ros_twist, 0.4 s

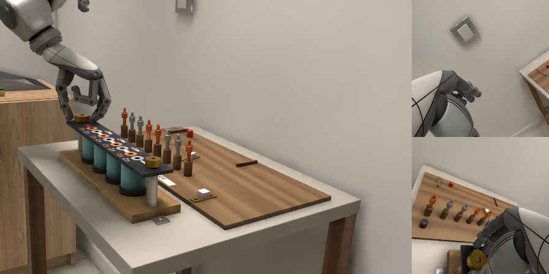R 472 40 98, 0 0 -100, 85 -53 0, 34, tips 14 26 134, 26 76 135, 7 75 136, -11 44 71. L 539 342 305, 0 0 -100, -100 0 0, 104, tips 9 10 133, 25 -112 135, 6 -113 135, -11 -113 131. Base. Camera 111 -868 343, 58 76 -28, 81 -59 7

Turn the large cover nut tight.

right_twist: {linear: {x: 0.000, y: -0.001, z: -0.001}, angular: {x: 0.00, y: 0.01, z: 1.87}}
right_gripper: {position: 0.026}
right_thumb: {thumb_x: 0.001, thumb_y: 0.011, thumb_z: -0.001}
right_index: {index_x: 0.000, index_y: -0.009, index_z: 0.000}
right_middle: {middle_x: 0.000, middle_y: -0.013, middle_z: -0.002}
right_ring: {ring_x: 0.000, ring_y: 0.000, ring_z: 0.000}
left_twist: {linear: {x: 0.000, y: -0.001, z: 0.000}, angular: {x: 0.00, y: 0.00, z: 0.00}}
left_gripper: {position: 0.104}
left_thumb: {thumb_x: 0.000, thumb_y: 0.000, thumb_z: 0.000}
left_index: {index_x: 0.000, index_y: 0.000, index_z: 0.000}
left_middle: {middle_x: 0.000, middle_y: 0.000, middle_z: 0.000}
left_ring: {ring_x: 0.000, ring_y: 0.000, ring_z: 0.000}
cmd_vel: {linear: {x: 0.000, y: 0.000}, angular: {z: 0.000}}
